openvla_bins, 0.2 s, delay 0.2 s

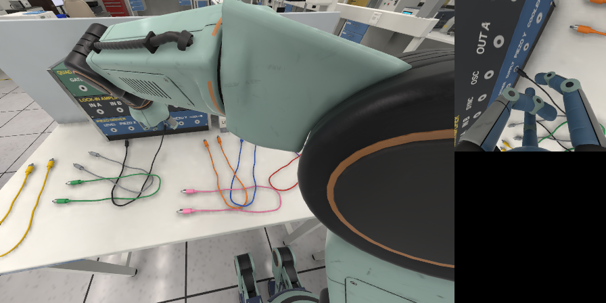R -197 -92 479, -6 16 98, 8 98 -16, 26, tips 0 28 102, 15 8 146, -15 8 147. Base. Head -9 49. Camera 1276, 0 -66 -75

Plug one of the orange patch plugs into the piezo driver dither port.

154 138 124 149 122 124 46 128 128 128 128 128 128 128 128 128 128 128 128 128 128
